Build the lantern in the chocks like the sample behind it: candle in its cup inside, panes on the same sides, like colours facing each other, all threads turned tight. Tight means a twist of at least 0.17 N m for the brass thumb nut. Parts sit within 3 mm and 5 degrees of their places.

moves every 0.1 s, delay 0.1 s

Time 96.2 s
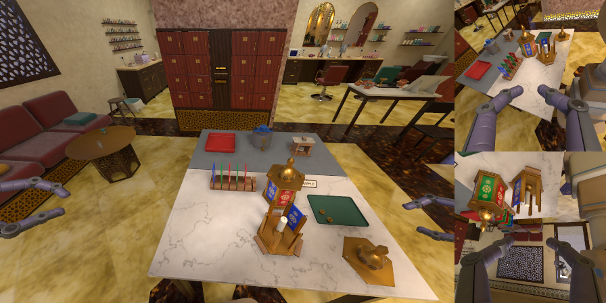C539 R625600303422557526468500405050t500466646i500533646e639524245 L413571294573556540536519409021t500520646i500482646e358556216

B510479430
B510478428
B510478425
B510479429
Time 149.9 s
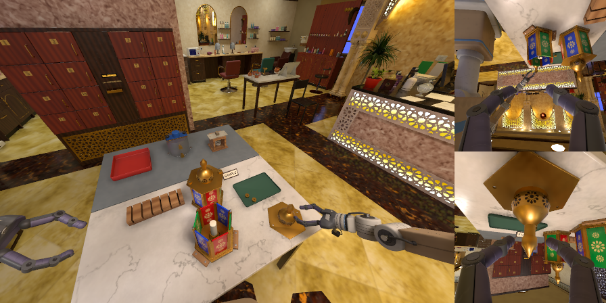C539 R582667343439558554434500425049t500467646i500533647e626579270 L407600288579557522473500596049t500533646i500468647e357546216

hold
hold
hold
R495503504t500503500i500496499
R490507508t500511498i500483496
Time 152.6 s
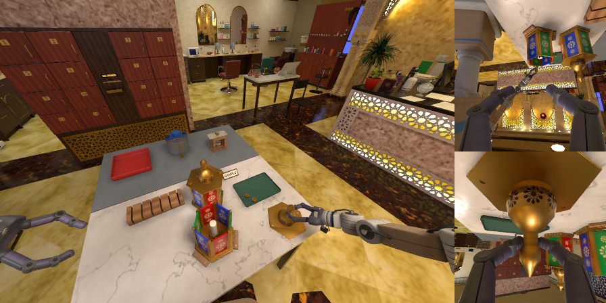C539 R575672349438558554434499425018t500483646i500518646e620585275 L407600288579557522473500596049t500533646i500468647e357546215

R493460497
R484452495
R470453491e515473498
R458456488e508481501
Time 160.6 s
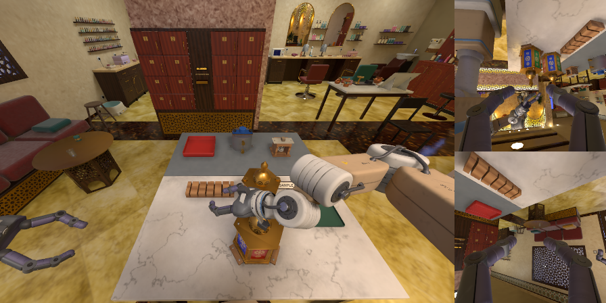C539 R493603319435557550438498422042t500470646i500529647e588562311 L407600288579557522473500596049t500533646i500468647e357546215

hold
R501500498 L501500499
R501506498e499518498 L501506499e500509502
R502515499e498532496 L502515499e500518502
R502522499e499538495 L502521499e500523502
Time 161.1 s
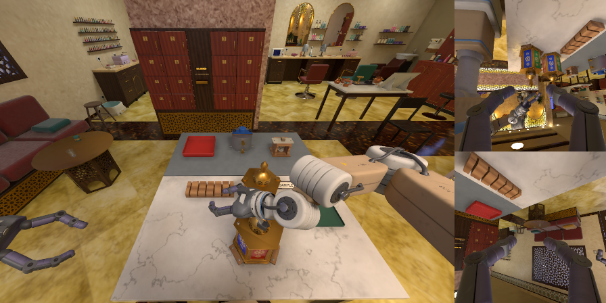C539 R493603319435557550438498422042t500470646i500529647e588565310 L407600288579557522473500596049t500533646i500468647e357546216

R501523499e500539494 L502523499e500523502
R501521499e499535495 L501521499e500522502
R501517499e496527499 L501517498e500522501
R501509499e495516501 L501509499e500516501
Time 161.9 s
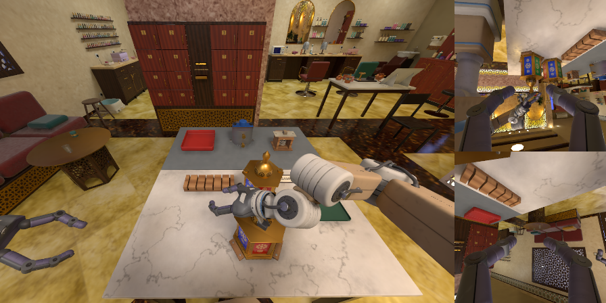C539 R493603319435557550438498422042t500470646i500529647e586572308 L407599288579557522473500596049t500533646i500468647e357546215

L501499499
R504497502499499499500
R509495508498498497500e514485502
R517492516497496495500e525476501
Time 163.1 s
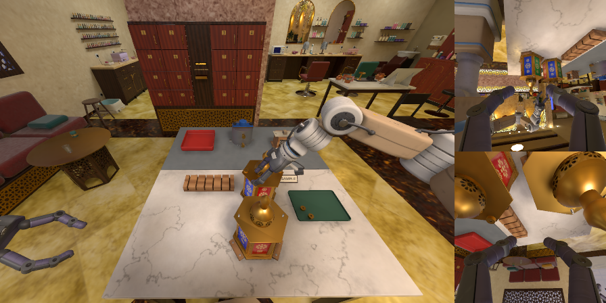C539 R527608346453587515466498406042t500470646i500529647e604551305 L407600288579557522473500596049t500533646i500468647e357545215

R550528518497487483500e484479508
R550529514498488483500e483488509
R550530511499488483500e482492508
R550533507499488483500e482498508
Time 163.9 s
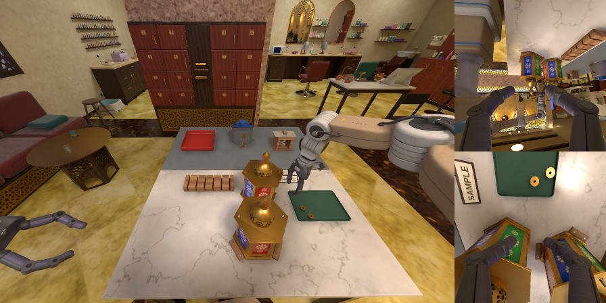C539 R570638356495600500502500400042t500470646i500529647e595545310 L407600287579557522473500596049t500533646i500468647e357546215

R539546495502491488500
R536543494502492489500
R530537494502493491500
R522531494502495493500
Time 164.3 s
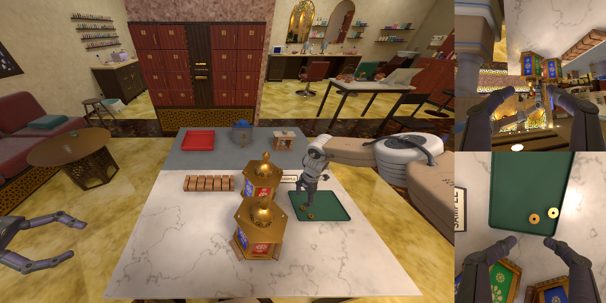C539 R587658355512599503515501401042t500470646i500529647e593556310 L407600287579557522473500596049t500533646i500468647e357545215

R513523496502497496500
R506515497
R503510498501499499500
R501507498
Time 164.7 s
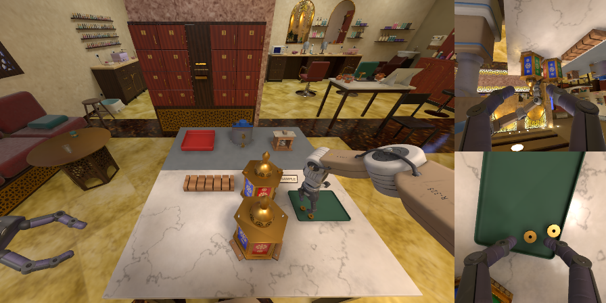C539 R592667354516599505519502402042t500470646i500529647e591563309 L407600287579557522473500596049t500533646i500468647e357546215

R501502499
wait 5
R500499498
hold
R500499499
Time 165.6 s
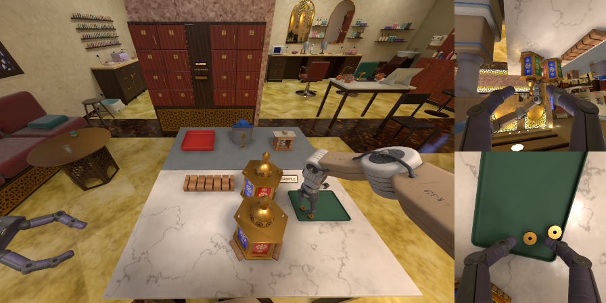C539 R592668354517598505520502402042t500470646i500529647e591564309 L407600287579557522473500596049t500533646i500468647e357546215

hold
hold
R500504498t500504500i500496500
R500510498t500507499i500490498
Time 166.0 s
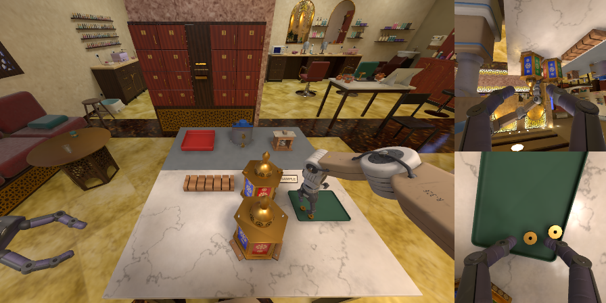C539 R592669354517598505520502402042t500471646i500529647e590564309 L407600287579557522473500596049t500533646i500468647e357546215

R501512499t500503500i500497500
R501510499t500509498i500487497
R500506498t500499501i500503501
hold
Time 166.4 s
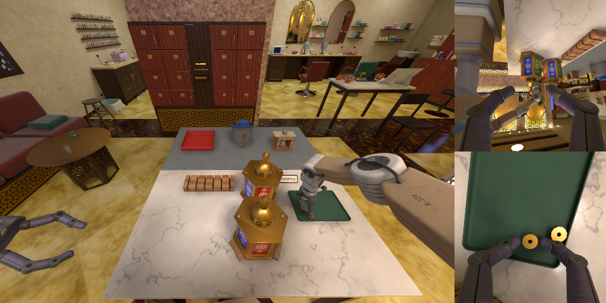C539 R592674354517598505520502402024t500479645i500519645e587569309 L407600287579557522473500596049t500533646i500468647e357546215

Rt500495501
Rt500498500
Rt500506500i500495500
R502499499t500506500i500495500
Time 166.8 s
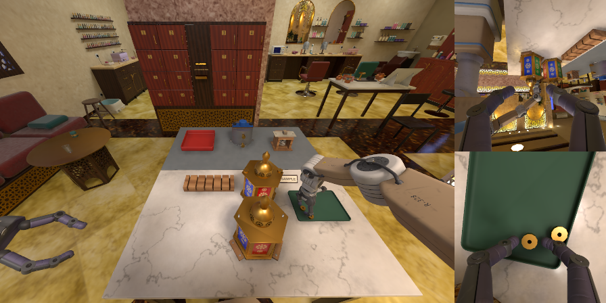C539 R592674354517598505520502402034t500474646i500525647e587569308 L407600287579557522473500596049t500533646i500468647e357546215

R502499500t500506500i500495500
Rt500506500i500495500
Rt500506500i500495500
Rt500502499i500496499
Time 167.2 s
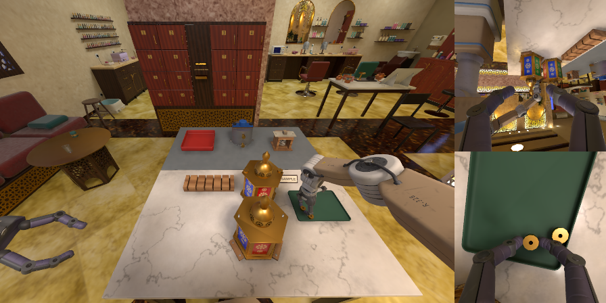C539 R592674354517598505520502402022t500482647i500520647e586570308 L407600287579557522473500596049t500533646i500468647e357546215

R501498498t500506497i500490496
R501496498t500510495i500483493
R501492498t500511495
R501484498t500511496i500484494
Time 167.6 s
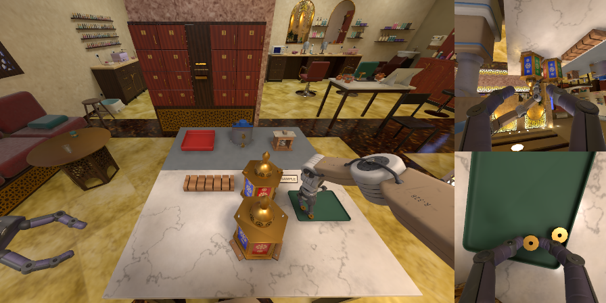C539 R592673354517598505520502402019t500483646i500519646e587569308 L407600287579557522473500596049t500533646i500468647e357546215

R500476498500499500500
R495468494500491500500
R489462490500481501500
R483463484500468501500
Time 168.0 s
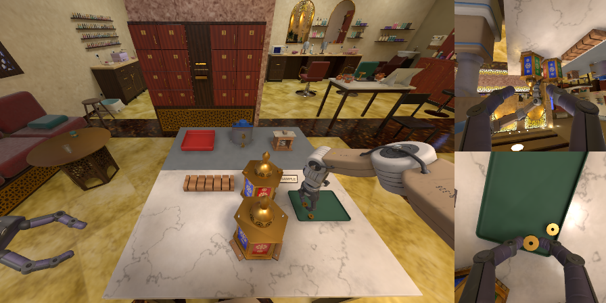C539 R590662352516598507530502405019t500483646i500519646e594560309 L407600287579557522473500596049t500533646i500468647e357546215

R477467480499457500500
R473468477499451500500e520478491
R472469477499450500500e518483490
R472469477499450500500e513482491
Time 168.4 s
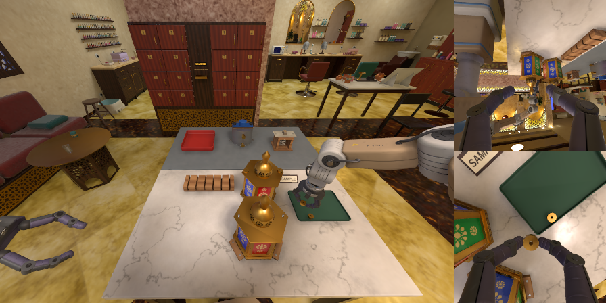C539 R580648344509598516581502442019t500483646i500519646e606547305 L407600287579557522473500596049t500533646i500468647e357545215

R472468477499449500500e511479492
R472469477499448500500e507480494
R471469478499449500500e503480496
R471469478499449501500e502481496
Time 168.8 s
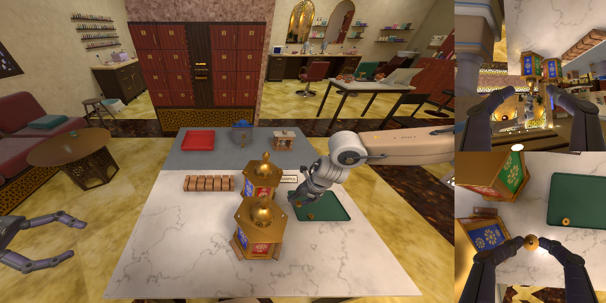C539 R567634335496598518599501516019t500483646i500519646e611539301 L407600288579557522473500596049t500533646i500468647e357546215

R473472478499450501500e498483498
R474478479499453500500
R477485482499458500500
R483494487499469500500
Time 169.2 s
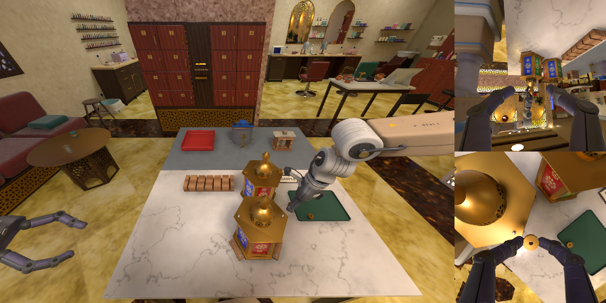C539 R555624326486598510563501577019t500483646i500519646e610531301 L407600288579557522473500596049t500533646i500468647e357546215

R488500490499478500500
R493504493500486501500
R496505496500492501500
R499504497
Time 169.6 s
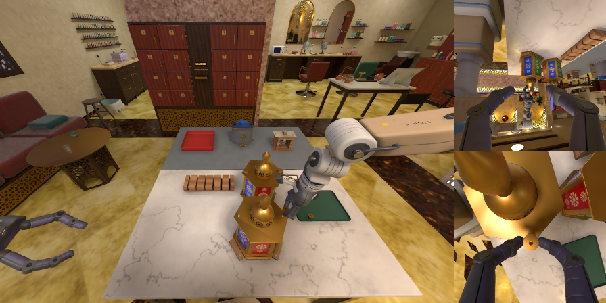C539 R550624322483598505537502593019t500483646i500519646e608531302 L407600288579557522473500596049t500533646i500468647e357546215

R501501498500499500500
hold
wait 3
R501499500
hold
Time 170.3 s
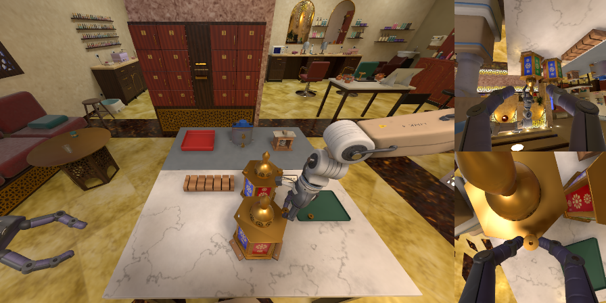C539 R549625322483598504535502594019t500483646i500519646e607532303 L407600288579557522473500596049t500533646i500468647e357546215

hold
hold
R501502499
R501505498
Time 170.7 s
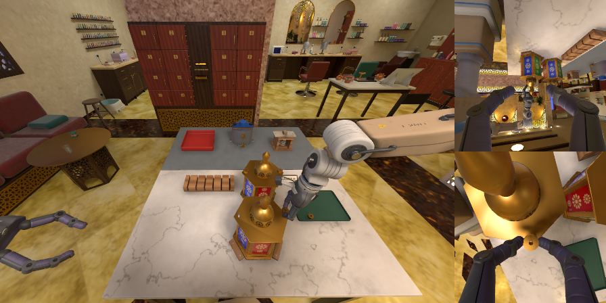C539 R549625322483598504535502594019t500483646i500519646e607532303 L407600288579557522473500596049t500533646i500468647e357546215

R501506498
R501506499
R501506499
R501505499
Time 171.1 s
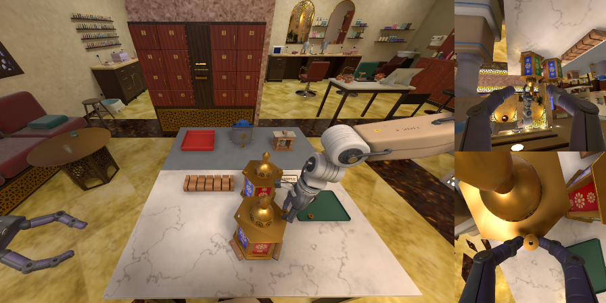C539 R549629322483598504535502594019t500483646i500519646e607533303 L407600288579557522473500596049t500533646i500468647e357546215

R501503499
R501502499
R501501499
hold
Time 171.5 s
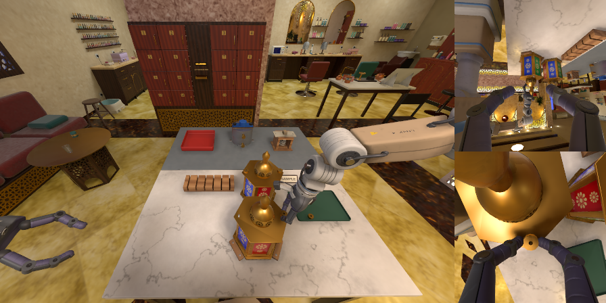C539 R549630322483598504535502594019t500483646i500518646e606535304 L407600288579557522473500596049t500533646i500468647e357546215

hold
R501499499499508499500t500517493i500475489
R501499499498518498500t500525488i500465482
R501499499495533496500i500465481e484497508
R500499500492547494500
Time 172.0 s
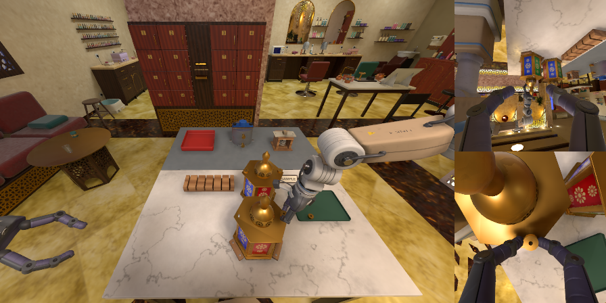C539 R549630322485599505547503588018t500483646i500517646e605535305 L407600288579557522473500596049t500533646i500468647e357546215

R500499500492554495500i500466482
R501499500493555497500t500524489i500467483
R501499500495554499500
R502499500497555500500
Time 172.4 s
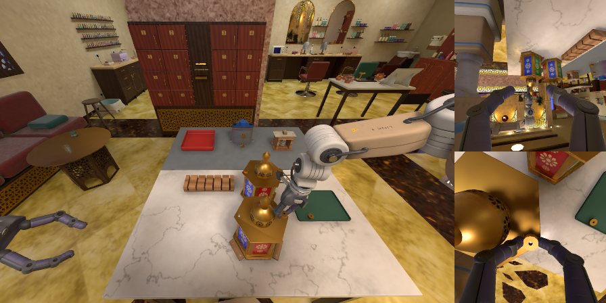C539 R549630322495600501595505531017t500483646i500517646e599535308 L407600288579557522473500596049t500533646i500468647e357546215

R502499500497555501500t500523489i500468484e502503499
R502499499497555501500
R502499499497555500500t500522490i500470485
R502499500497555500500t500522489
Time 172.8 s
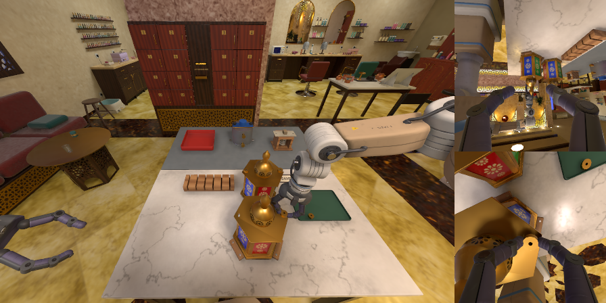C539 R549629322494600500587505450017t500483646i500517646e599536308 L407599288579557522473500596049t500533646i500468647e357545215

R502499499498554500500
R502499499498555500500
R502499499497555500500t500522489i500469484e499502501
R502499499497554500500
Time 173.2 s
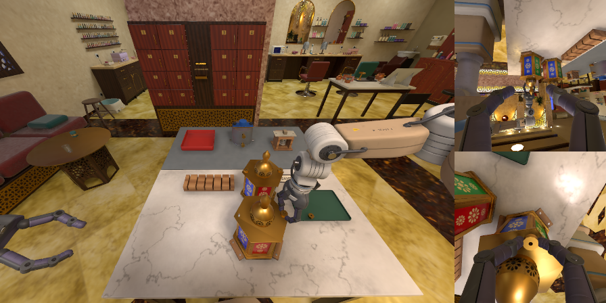C539 R550630322495600500521502402017t500484646i500517646e600539308 L407599288579557522473500596049t500533646i500468647e357545215

R502499499497554500500t500523489i500467483
R502499498497553500500e500497500
R501499498498545500500i500466482
R501498499498534500500
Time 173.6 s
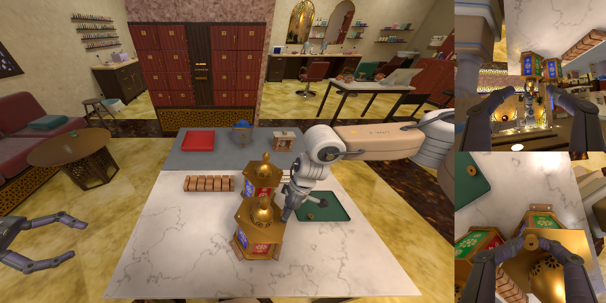C539 R550630322495600500443497418017t500484645i500518646e600540308 L407600288579557522473500596049t500533646i500468647e357546215

R501499499499519501500
hold
hold
hold
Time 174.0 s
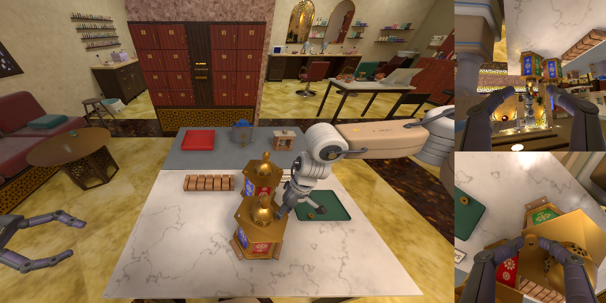C539 R550630322495600500420496441017t500484645i500518646e601540308 L407599288579557522473500596049t500533646i500468647e357545215

R500499499500499500500t500511496i500482493
R500498499500496500500t500501500i500499500
R500496499500486500500t500498500i500502500
R500494499501475500500t500496500i500504500e498492501
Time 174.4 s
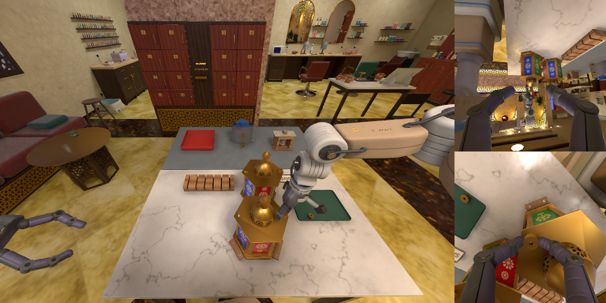C539 R550629322495600500423496436020t500483646i500519647e600540308 L407599288579557522473500596049t500533646i500468647e357545215

R500491498502462500500e499488500
R501490498503452500500
R501493499503448500500t500498500
R501495499503446500500t500498500
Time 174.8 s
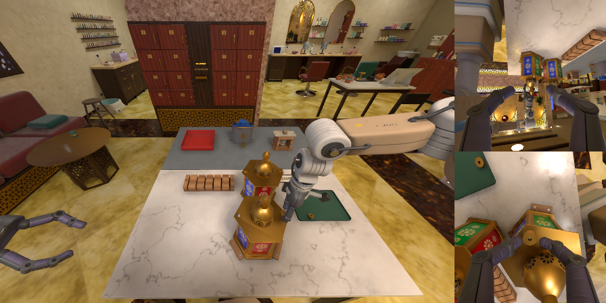C539 R549626322495600500474499403026t500479646i500522647e600536308 L407599288579557522473500596049t500533646i500468647e357545215

R501498499502447500500t500498500
R501499499502446500500e497494501
R501499499503447500500
R502499499503447501500
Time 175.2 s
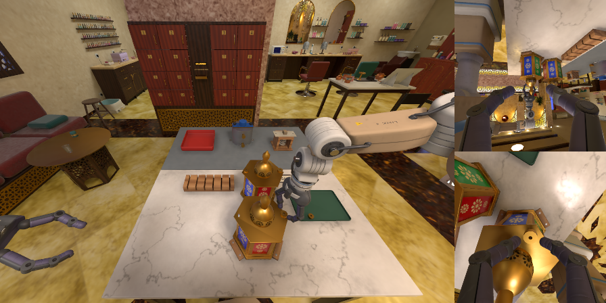C539 R549626322495600500553502415029t500477646i500522647e599534308 L407600288579557522473500596049t500533646i500468647e357546215

R502499499503446501500
R502499499503447500500e498492500
R501499499503445500500
R501499499503445500500
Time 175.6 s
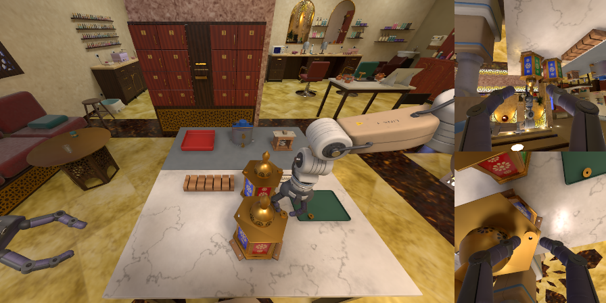C539 R549626322495600500598505480029t500477646i500522647e599532307 L407600288579557522473500596049t500533646i500468647e357546215

R501503499505446501500
R502506499506448501500
R502507498506453502500
R502506498506461503500e507502497
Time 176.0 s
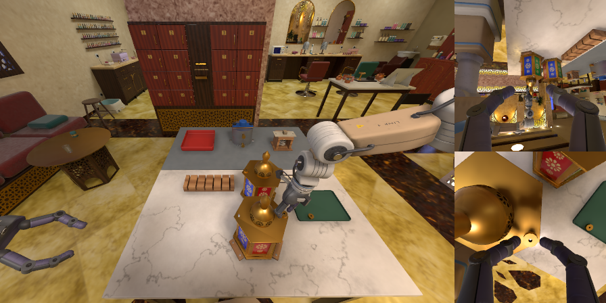C539 R549628322493600502582504556029t500477646i500522647e599531307 L407600288579557522473500596049t500533646i500468647e357546215

R502504499505473503500e509500496
R502502499503484503500
hold
R501499499500498500500
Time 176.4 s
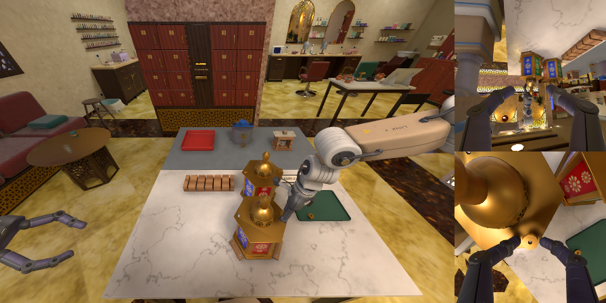C539 R550630322488599505557503582029t500477646i500522647e602532306 L407600288579557522473500596049t500533646i500468647e357546215

hold
hold
Rt500504500i500495500
R501499499
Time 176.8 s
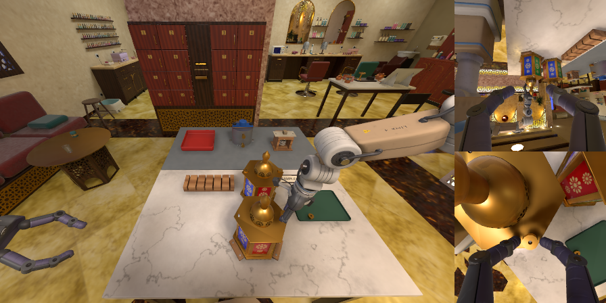C539 R550630322488599505557503582029t500477646i500522647e602532306 L407600288579557522473500596049t500533646i500468647e357546215

R500499500500501501500t500504500i500495500
Rt500504500i500496500
R501499499500501500500t500508497i500487495
R501499499500503499500t500517492i500474487
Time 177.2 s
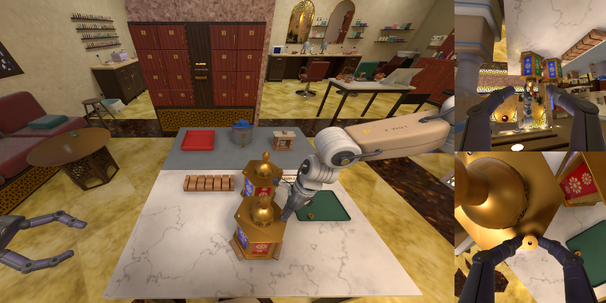C539 R549630322487599505557504582020t500481646i500518647e602532306 L407600288579557522473500596049t500533646i500468647e357546215

R501499499499509499500t500523489i500466481
R501499499497517498500
R500498499495530497500t500523489i500466481
R500498499494541497500t500524488i500466481
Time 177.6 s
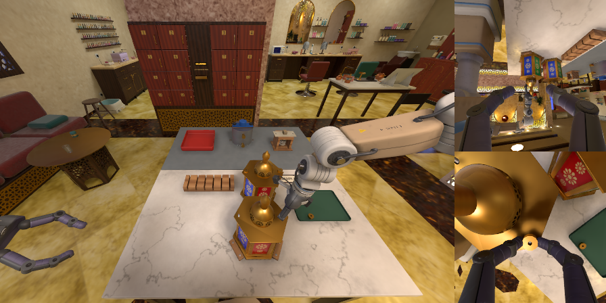C539 R549630322491600503572504569017t500483645i500516646e601532306 L407600288579557522473500596049t500533646i500468647e357546215

R500498499494548498500
R501498499495551499500e495503503
R501498499497550500500
R501498499498550501500
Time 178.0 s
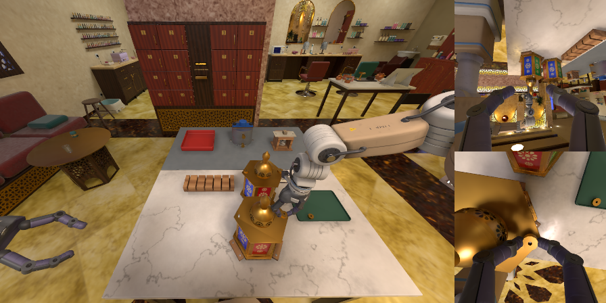C539 R549631322495600500600505503017t500483645i500516646e598534308 L407600287579557522473500596049t500533646i500468647e357546215

R501498499498552501500
R500498499497552500500
R500498499497551500500e498502501
R500499499497551500500
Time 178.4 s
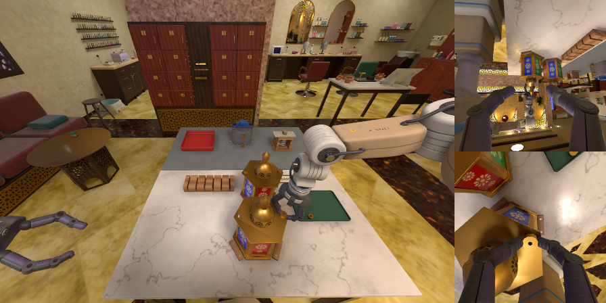C539 R549631322495600500573504432016t500483645i500516646e599537308 L407600287579557522473500596049t500533646i500468647e357546215

R500498499498551500500
R501498499498550500500
R500499499498551501500
R500498499497551501500e499502500
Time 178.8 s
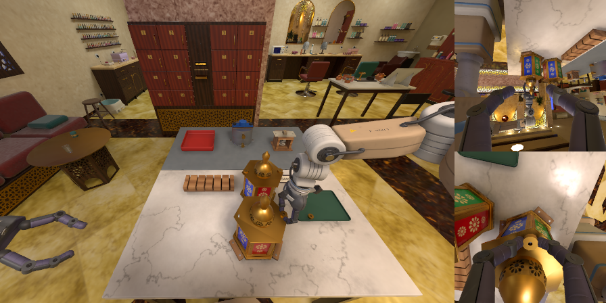C539 R549631322495600500505500400016t500483645i500517646e599538308 L407600288579557522473500596049t500533646i500468647e357546215

R500498499497550500500
R500499499497549500500
R500498499498543500500
R500498499499533500500
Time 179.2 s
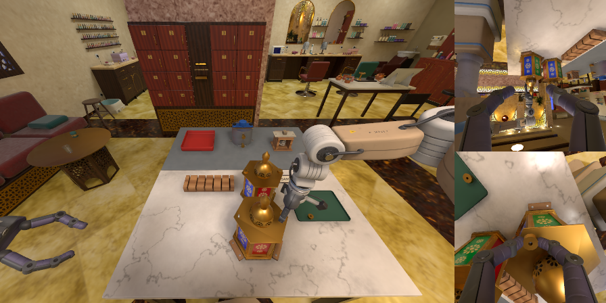C539 R549631322495600500435497424016t500484645i500517646e599540308 L407600288579557522473500596049t500533646i500468647e357546215

R500499499499518500500
R500498499499506501500
R500498499500501501500
hold
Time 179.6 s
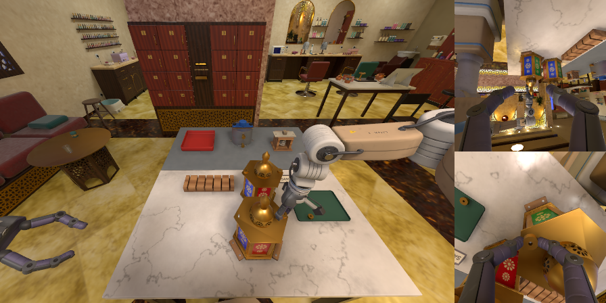C539 R549631322495600500419496441016t500484645i500517646e600542308 L407600288579557522473500596049t500533646i500468647e357546215

Rt500517492i500472486
R500498499500498500500t500506498i500490497
R500498499500495500500t500499500i500501500
R500496499501486500500t500497500i500503500
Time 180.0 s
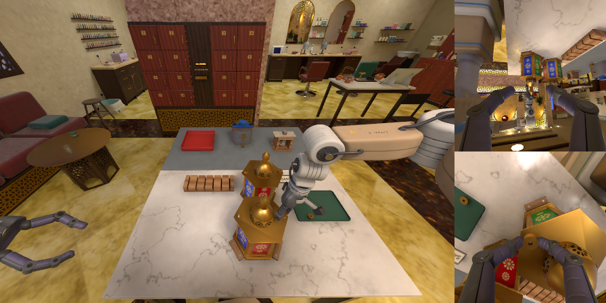C539 R549631322495600500420496440018t500482645i500517647e600542308 L407600288579557522473500596049t500533646i500468647e357546215

R500494499501475500500t500497500i500504500
R501491498502463500500
R501490499503453501500e501488498
R502493499502450500500
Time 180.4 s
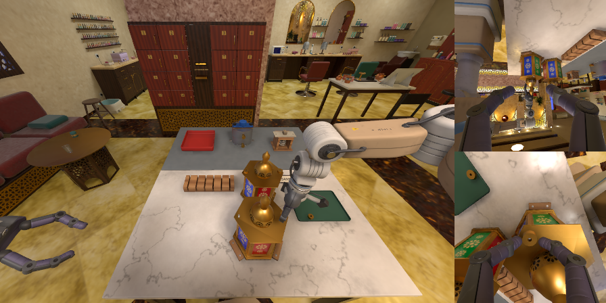C539 R549628322495600500454498411025t500479645i500521647e600540308 L407600288579557522473500596049t500533646i500468647e357545215

R501495499502449500500t500499500i500501500
R501497499503448500500t500498501i500501500
R502499499503449500500i500501500
R501499499503448500500i500501500e497494501
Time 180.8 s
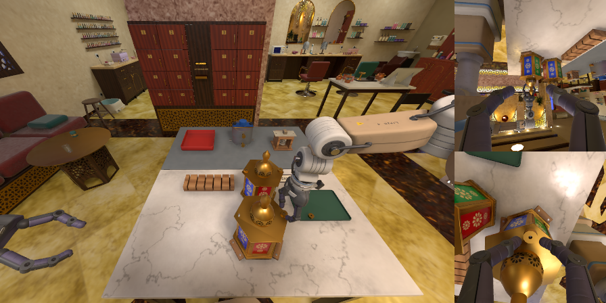C539 R549626322495600500530502404028t500478646i500522647e600535308 L407599288579557522473500596049t500533646i500468647e357545215

R501499499503450500500
R501499499503449500500
R501499499503449500500
R502499499503450500500e498494500
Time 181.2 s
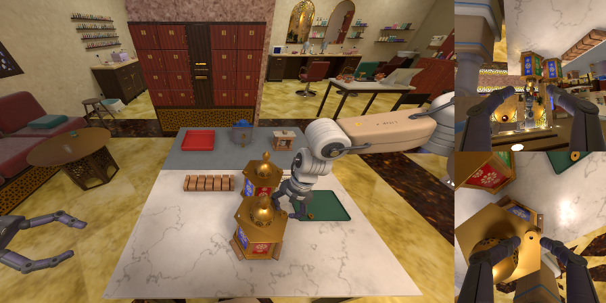C539 R549626322495600500588505452029t500477646i500523647e599534308 L407600288579557522473500596049t500533646i500468647e357545215

R502499499502448500500
R501499499503448501500
R501500499504449501500
R502503498506449502500
